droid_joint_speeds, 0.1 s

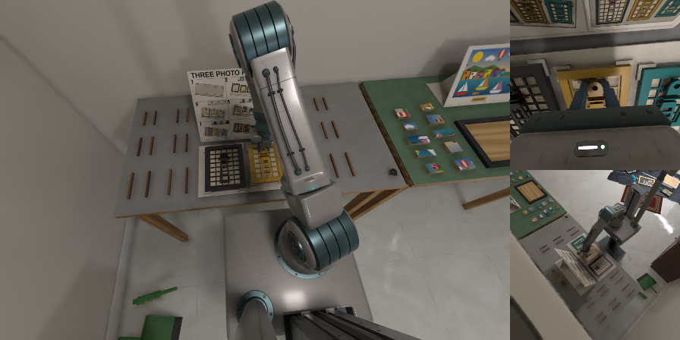R joints -19 49 -15 117 35 18 -25, 494 53 32, 0 -1 -100, 1 -100 1, 30. Torso joints 616. Base. Head -6 62. Camera -13 144 798, 47 -5 -88, -10 -99 0

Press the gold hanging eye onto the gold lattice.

[-0.01, 0.00, -0.01, 0.00, 0.00, 0.00, 0.01, 0.66, 0.000, 0.000, 0.000, 0.00, 0.00, 0.00]
